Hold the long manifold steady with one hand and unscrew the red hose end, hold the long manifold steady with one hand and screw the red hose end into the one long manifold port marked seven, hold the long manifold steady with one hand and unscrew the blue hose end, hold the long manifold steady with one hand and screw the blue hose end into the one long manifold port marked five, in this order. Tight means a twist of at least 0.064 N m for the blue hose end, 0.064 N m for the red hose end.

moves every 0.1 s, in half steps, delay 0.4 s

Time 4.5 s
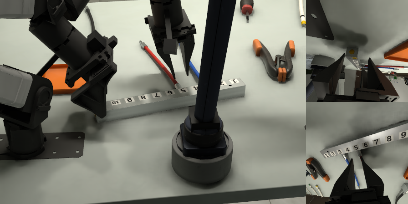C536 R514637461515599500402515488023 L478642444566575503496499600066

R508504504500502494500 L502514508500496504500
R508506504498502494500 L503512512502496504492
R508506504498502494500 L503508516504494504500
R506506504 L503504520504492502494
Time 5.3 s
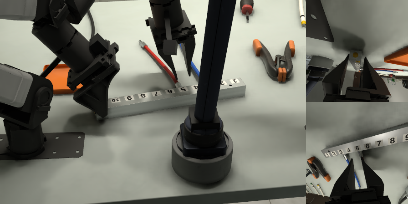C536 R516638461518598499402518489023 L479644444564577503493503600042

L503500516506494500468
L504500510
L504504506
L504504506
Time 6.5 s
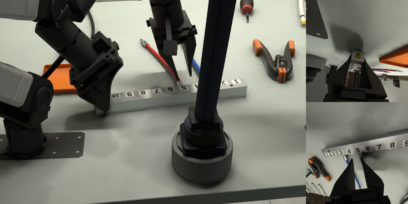C536 R516638461519598499402519489023 L479645447563577509483502599030

R502522500503500486500
R506520500500500490500
R506514500500500494477
hold
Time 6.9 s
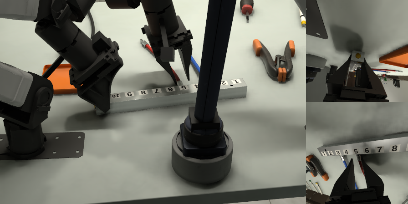C536 R515642462525597500404524484023 L479645447563577509483502599030

R502506500
hold
R506504500500500498500
R504500500498500508500
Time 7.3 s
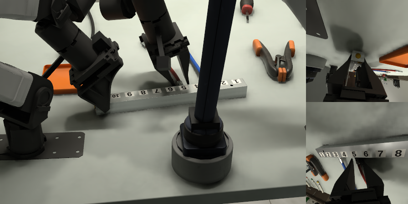C536 R515645462530595501406530484021 L479645447563577509483502599030

R502498500495500520500
R500496500492500536500
R500496498492500552500
R500494500489500566500
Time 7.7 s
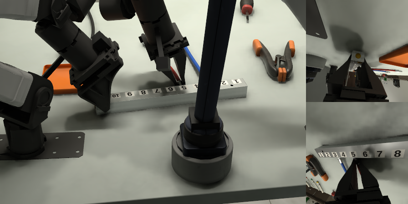C536 R515645462530596501406529484010 L479645447563577509483502599030

R500494500486500575500
R500492498486498579500
R502490498486498581500
R506490498488500576500
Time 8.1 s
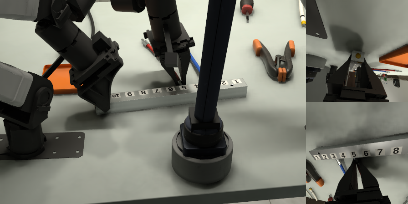C536 R515645462512599498402512484010 L479645447563577509483502599030

R506492498489500566500
R506492498492500552500
R506494498494498536500
R506494498497498522500
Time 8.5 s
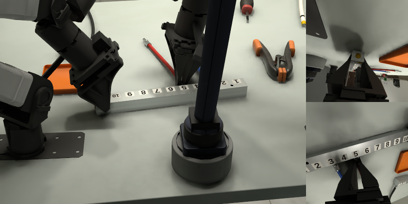C536 R514644463466594490407465485010 L479645447563577509483502599030

hold
hold
hold
R504498498503500486510
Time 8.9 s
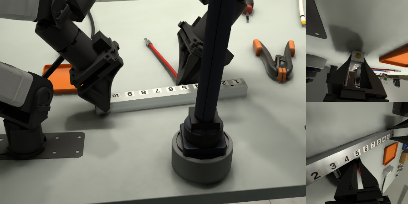C536 R513644463437577486424436488010 L479645448563577509484502599030

R504498500507500470508
R504500502511500446500
R502504500513498429500
R504510494514498409500
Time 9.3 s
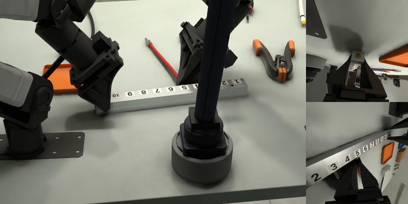C536 R513644463434574485427433488010 L479645448563577509484502599030

R508510492515498399500
R510508492517498399500
R510504494516498407500
R508502494514498425500
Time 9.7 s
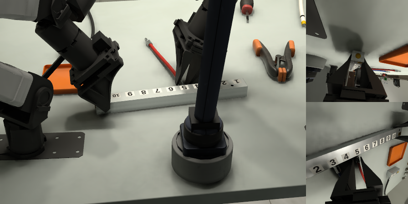C536 R514644463455589489412454486020 L479645448563577509484502599030

R506500496509498446500
R502498498501500482500
R500496502495502516490
R496496502490502550500
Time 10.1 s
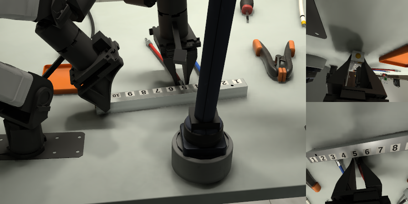C536 R515645462511599498402511484018 L479645448563577509484502599030

R496494502488500578500
R496492504485500599496
R496488504485500609500
R498486506485500609500
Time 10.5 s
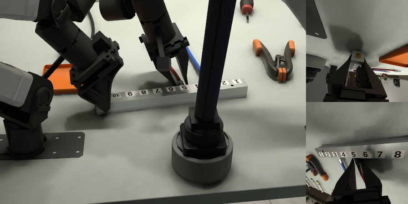C536 R515645462528596500405528484016 L479645448563577509484502599030

R502486504487502602500
R504488504490502580500
R504490504493502556500
R504490504501500520500
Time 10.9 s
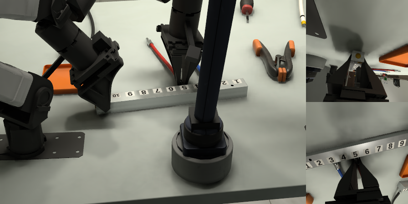C536 R514645462477597491404476484010 L479645448563577509484502599030

R502490502507500486510
R504496500510500452508
R504500500514500425500
R502506498517498403500
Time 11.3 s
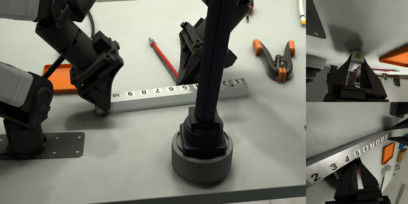C536 R513644462433573485428431489010 L479645448563577509484501599030

R506512494517498391500
R510512492517498389500
R512506493517498397500
R510502494514498419500
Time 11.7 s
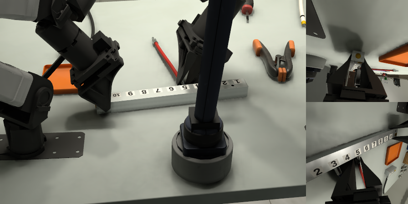C536 R514643463449585488416448486018 L479645448563577510484501599030

R506500494509498442500
R502500496503500480500
R498498500495500516489
R496498502490500550500
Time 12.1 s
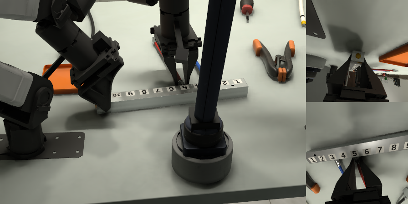C536 R515645462509600498402509484018 L479645448563577510484501599030

R492496502486502577500
R492494504485500599500
R494490506485500611496
R498488506487500609500
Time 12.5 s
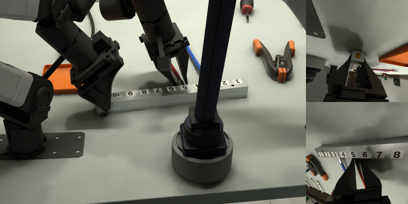C536 R516645462528596501405528484011 L479645448563577510484501599030

R500488506489500602500
R502490506490502580504
R502492506493502558500
R500492506501500520500
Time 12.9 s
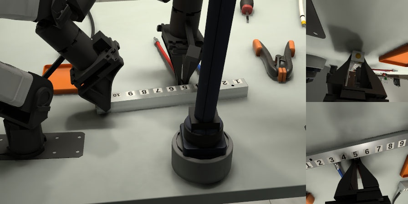C536 R514645462477597491404476485010 L479645448563577510484501599030

R498494504509500486510
R502498504512500451508
R502502500516500425500
R504508498517498405500
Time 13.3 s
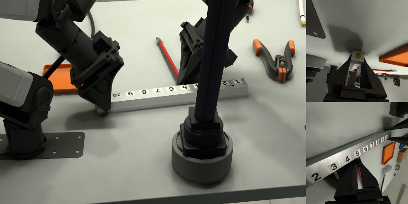C536 R514644462433573484428431489010 L479645448563577510484501599030

R508512494517498391500
R512512493517498389500
R510506492517498397500
R508502492514498417500
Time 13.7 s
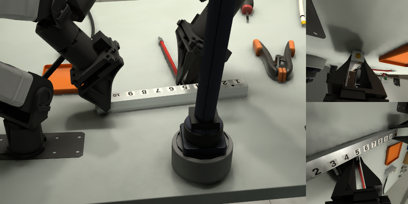C536 R514643463449585488416448486018 L479645448563577510484501599030

R504500496509500442500
R502498498503500480500
R500496500495500516489
R498496502492500550500
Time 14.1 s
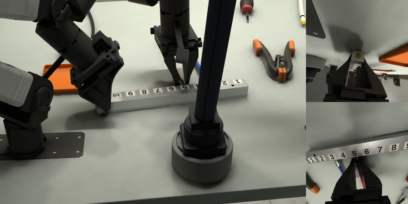C536 R515645462509600498402508483018 L479645448563577510484501599030

R498492502486502575500
R498490504485502597500
R496488504485500609500
R498488504487500609500
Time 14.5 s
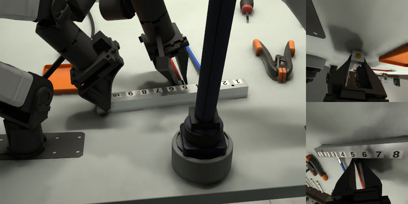C536 R515645462528596500405527484018 L479645448563577510484501599030

R500488504487500602500
R502490504490500580496
R502494504493502558500
R502496504496502532504
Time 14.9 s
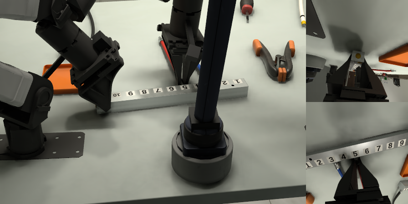C536 R514644463477597492404476485010 L479645448563577510484501599030

hold
R504498504502502504500
hold
hold
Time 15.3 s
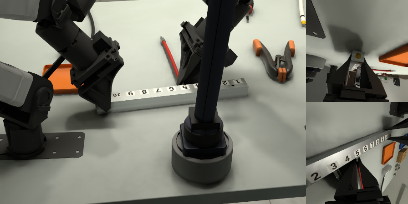C536 R514644463435575485426434489010 L479645448563577510484501599030

hold
R502496504507502486510
R500492502511500471508
R502496504513500445500
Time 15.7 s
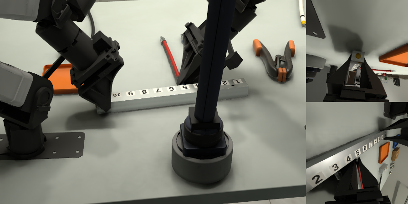C536 R514643463428567484433426490010 L479645448563577510484501599030

R500502498514500423500
R504508496515500401500
R506512492517498389500
R508510492517498389500
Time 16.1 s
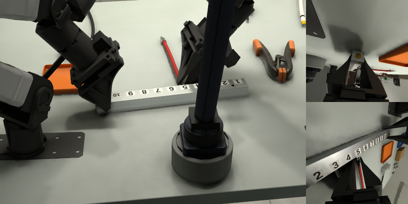C536 R514643463436575486426434488018 L479645448563577510484501599030

R510506492517496399500
R510504494514498419500
R506502494509498442500
R502500498501500480500
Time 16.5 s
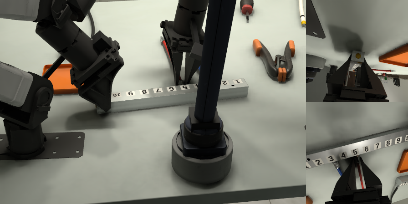C536 R514644463486599494402485484018 L479645448563577510484501599030

R500498502495500514489
R498496502492500548500
R494496502488502578500
R494494502485500597500
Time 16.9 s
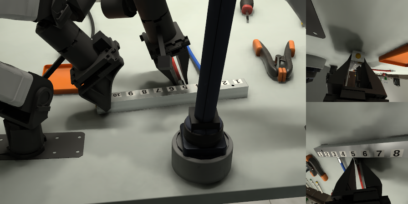C536 R515645462528596501405528484018 L479645448563577510484501599030

R496492504485500607496
R498490504487500607500
R502490504487500600500
R502490504490502580500
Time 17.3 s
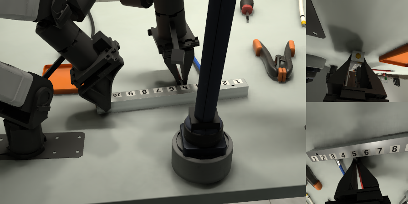C536 R515645463501600496401501484010 L479645448563577510484501599030

R502492502493502556500
R502494502501500520500
R500496502507498484510
R502500502510500450508
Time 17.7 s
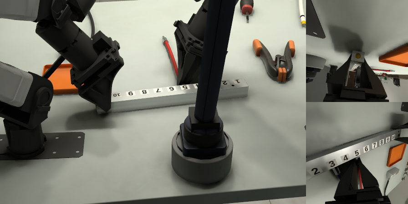C536 R514644463449585488416448487010 L480645448563577510484501599030

R504504500514500425500
R504510496515500405500
R508512492515498391500
R510510492517498391500
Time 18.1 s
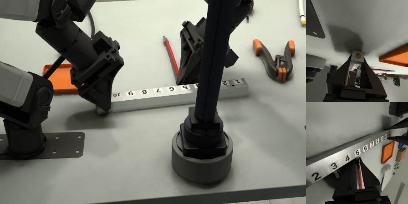C536 R514643463437576486425436488020 L480645448563577510484501599030

R510506494517496399500
R508502494514498419500
R506502496509498442500
R502498498503500480500
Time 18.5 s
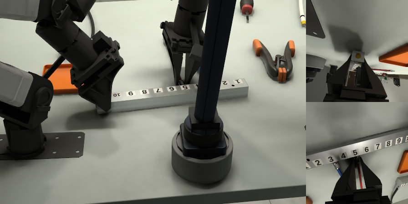C536 R514645463486599494402486484018 L480645448563577510484501599030

R500498500495500514489
R498496500490500548500
R494494502486502577500
R494494502485502597500
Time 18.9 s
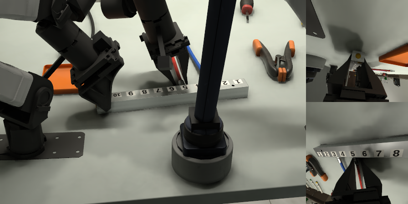C536 R515645462530595501406530484018 L480645448563577510484501599030

R494490504485500609500
R498490504487500609496
R500490502487500600500
R502490504490502580500
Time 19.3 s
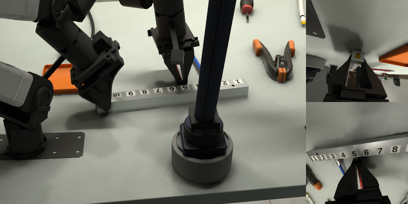C536 R515645463502600495401502484010 L480645448563577510484501599030

R502492504493502556500
R502492502501500520500
R500494502507498486510
R502500502510500450508
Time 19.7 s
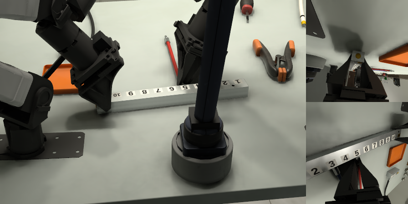C536 R514644463444582487419443487010 L480645448564577510484501599030

R504504502514500425500
R504508498517500405500
R508512494517498393500
R510510492517498391500
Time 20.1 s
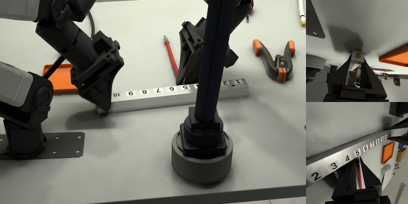C536 R514643463437577486424436488020 L480645448564577510484501599030

R510506492515498399500
R508502492512498418500
R506500494509498442500
R502498498503500480500
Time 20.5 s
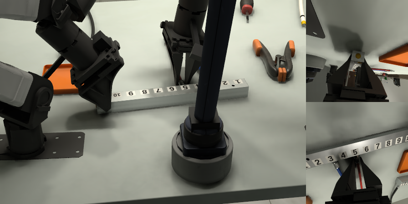C536 R514645463486599494402485484018 L480644448564577510484501599030

R500496502497500514489
R498496502492500548500
R498494502488502576500
R494494502485502599500
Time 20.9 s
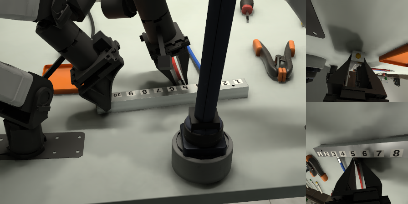C536 R515645462530595501406530484018 L480644448564577510484501599030

R496490502485500609500
R498490504487498607496
R502488502487500600500
R502490504490500580504
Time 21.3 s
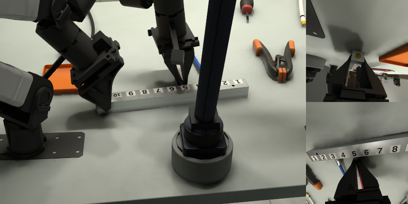C536 R515645463502600496401501485010 L480645448564577510484501599030

R502490504493502560500
R502492504496502534500
hold
hold
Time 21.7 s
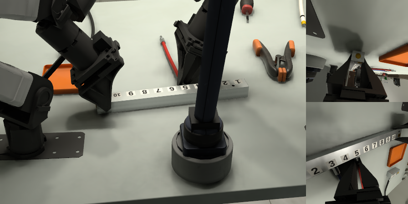C536 R514644463444582487419443488010 L480645448564577510484501599030

hold
hold
R500494504507500488510
R500492502509500472508
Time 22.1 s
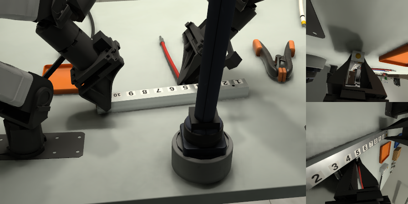C536 R514643463429569485431428490010 L480645448564577510484501599030

R500496502513500447500
R500502498514498425500
R500508496515498405500
R504512494515498393500
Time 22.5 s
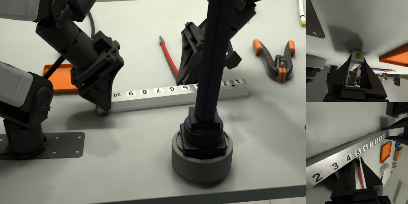C536 R514643463432572486429431489020 L480644448564576510484501599030

R508510492515498391500
R508508492515498397500
R508504492512498418500
R506502494509498442500
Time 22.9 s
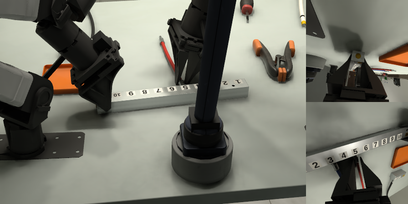C536 R514644463470595492406469485018 L480644448564577510484501599030

R504498498503500480500
R500496502497500514489
R498496502492500548500
R494494502488502578500
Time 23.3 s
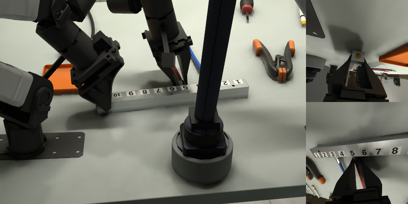C536 R515645462525597500404525484018 L480644448564576510484501599030

R492494504485500599500
R494492504485500609500
R496490504487500609496
R500490504489500602500
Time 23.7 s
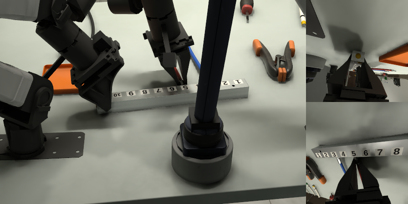C536 R515645463516599498402516484010 L480644448564577510484501599030

R502492504492502580500
R502492504495502556504
R500494502501500520500
R500496502507498486510
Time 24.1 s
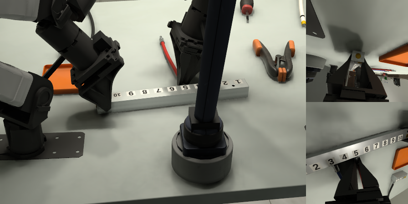C536 R514644463463592490409461486010 L480644448564576510484501599030

R500500502510500450508
R500502500514500425500
R500506496515498405500
R506510494515498393500
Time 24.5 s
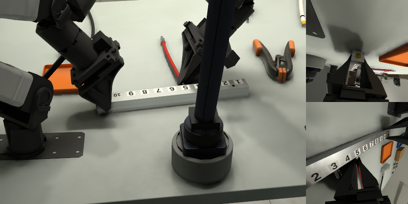C536 R514643463433573486428432489020 L480644448564576510484501599030

R508508492515498391500
R508506492515496399500
R508502492514496419500
R506502494509498442500
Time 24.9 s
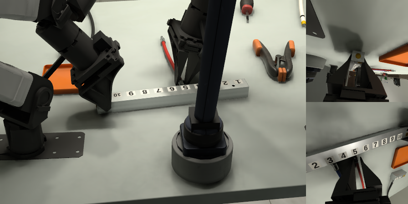C536 R514644463470595492406469485018 L480644448564576510484501599030

R504500498503500480500
R500498500495502516489
R498498500492502550500
R492496502488502578500
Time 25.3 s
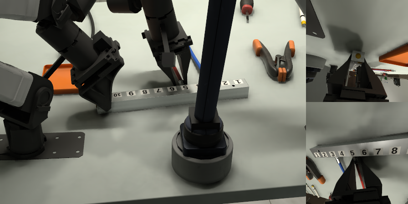C536 R515645462525597501405525483018 L480644448564576510484501599030

R492494502487500600500
R494492504485500609496
R496490504487500609500
R500490504487500600500
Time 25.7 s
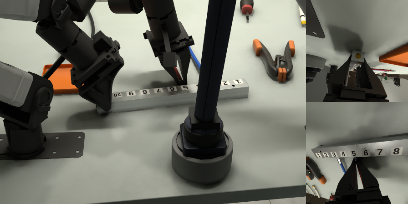C536 R516645463516599498402515484010 L480644448564576510484501599030

R500492504492502580500
R502492504495502556500
R500494504501500520500
R500496502507498486510
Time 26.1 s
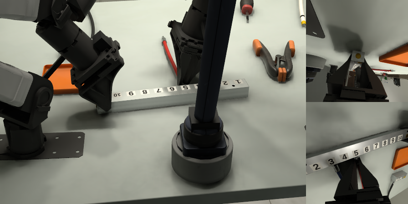C536 R514644463462592490409461486010 L480644448564576510484501599030

R500500502510500452508
R502502502512500424500
R500508498515498405500
R504510494515498393500
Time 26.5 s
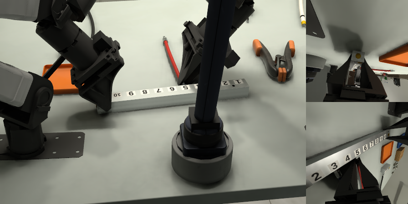C536 R514643463433573486428432489010 L480644448564576510484501599030

R508510492515498391500
R508506492515498397500
R508502494514498419500
R506500496509498442500
